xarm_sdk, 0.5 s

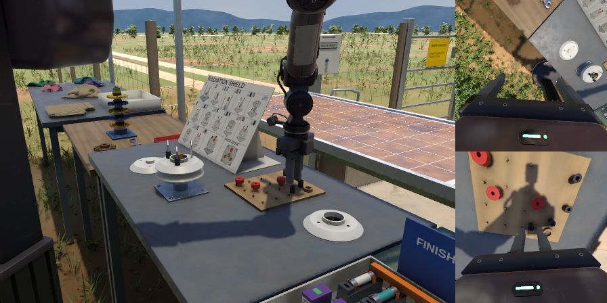R 427 -445 54, 0 0 -100, 91 -42 0, 24. L 461 316 444, 0 0 -100, 0 -100 0, 110. Base. Camera -511 -593 440, 89 32 -32, 34 -94 0
right.set_servo_cartesian([427.5, -444.5, 53.7, -179.8, 0.1, 64.9])
right.set_gripper_position(186)
left.set_servo_cartesian([461.3, 316.0, 443.7, 180.0, 0.1, 0.0])
left.set_gripper_position(850)
base.move(0.0, 0.0, 0.0)

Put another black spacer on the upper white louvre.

right.set_servo_cartesian([426.5, -445.2, 34.0, -180.0, -0.2, 64.9])
right.set_gripper_position(1)
left.set_servo_cartesian([461.5, 316.0, 443.6, 180.0, 0.1, 0.0])
